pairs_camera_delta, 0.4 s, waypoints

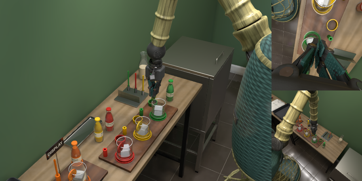R 90 7 1613, -1 82 57, -87 -29 41, 3. Base. Camera 1946, 0 -82 -57

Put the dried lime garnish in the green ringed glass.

position x=+10 y=+23 z=+2 rotation rx=-0.3 ry=+0.2 rz=-0.2 grip=-3 | base forward=+0 left=+0 turn_left=+0.0
